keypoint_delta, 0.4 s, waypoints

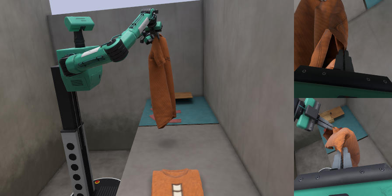R 72 14 1540, 27 68 68, 93 0 -37, 3. L 82 102 1716, 53 80 -28, 71 -24 66, 3. Base. Camera 840, -2 28 96, 100 8 0

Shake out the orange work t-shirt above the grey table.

R499482507503507491494507494 L498505504499499491505497498 B500500500
